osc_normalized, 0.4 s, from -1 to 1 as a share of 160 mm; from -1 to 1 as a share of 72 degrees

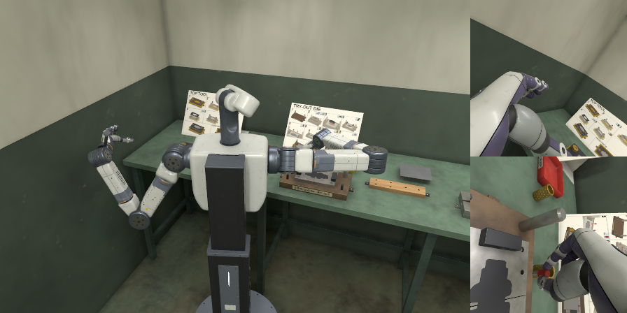R 490 -378 111, 24 -28 -93, 75 67 -1, 2, tips 15 34 124, 16 57 125, 7 45 63, -10 43 56, -22 42 51. L 269 519 355, 84 -49 -23, -54 -79 -28, 96, tips 15 12 123, 21 -106 124, 4 -106 125, -13 -107 122, -28 -104 102. Base. Camera -1170 -144 1075, 86 9 -50, 9 -100 -3

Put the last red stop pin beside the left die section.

[0.003, 0.007, -0.098, 0.002, -0.003, 0.005, 1.00, 0.000, 0.000, 0.000, 0.000, 0.000, 0.000, 0.000, 0.000, 0.000, 0.000, 0.000, 0.000, 0.000, 0.000, 0.000, 0.000, 0.000, 0.000, 0.000, 0.000, 0.000, -1.00, 0.000, 0.000, 0.000, 0.000, 0.000, 0.000, 0.000, 0.000, 0.000, 0.000, 0.000, 0.000, 0.000, 0.000, 0.000, 0.000, 0.000, 0.000]
